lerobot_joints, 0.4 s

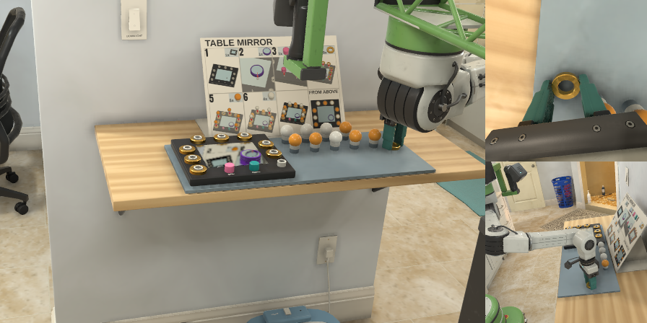R joints 70 91 -106 99 89 -74 6, 818 -268 24, 0 0 -100, -39 92 0, 40. Torso joints 403. Base. Camera -710 668 730, 87 -28 -41, -28 -96 5
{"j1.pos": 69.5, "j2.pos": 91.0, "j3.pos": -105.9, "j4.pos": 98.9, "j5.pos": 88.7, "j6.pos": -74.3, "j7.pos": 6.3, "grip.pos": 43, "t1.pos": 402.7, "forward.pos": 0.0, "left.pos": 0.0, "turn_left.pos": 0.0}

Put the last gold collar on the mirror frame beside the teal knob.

{"j1.pos": 70.8, "j2.pos": 95.4, "j3.pos": -100.9, "j4.pos": 102.0, "j5.pos": 93.0, "j6.pos": -78.2, "j7.pos": 8.3, "grip.pos": 1, "t1.pos": 402.5, "forward.pos": 0.1, "left.pos": 0.1, "turn_left.pos": 0.0}
